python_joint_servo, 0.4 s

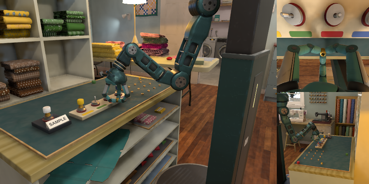R joints -52 11 120 11 -91 166, 303 318 821, 0 0 -100, -35 -94 0, 15, tips 0 -15 136, 14 8 136, -14 8 136. Torso joints 604. Base. Camera -338 844 1145, 66 -68 -32, -72 -69 -1
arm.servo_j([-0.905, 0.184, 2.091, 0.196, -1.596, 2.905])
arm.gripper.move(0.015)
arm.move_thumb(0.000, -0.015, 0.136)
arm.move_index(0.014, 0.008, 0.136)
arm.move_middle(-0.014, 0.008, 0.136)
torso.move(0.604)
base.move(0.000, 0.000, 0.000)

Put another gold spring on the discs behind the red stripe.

arm.servo_j([-0.780, 0.351, 2.043, 0.208, -1.722, 2.916])
arm.gripper.move(0.000)
arm.move_thumb(0.000, -0.005, 0.129)
arm.move_index(-0.001, -0.001, 0.125)
arm.move_middle(0.000, 0.000, 0.125)
base.move(0.000, 0.000, -0.001)
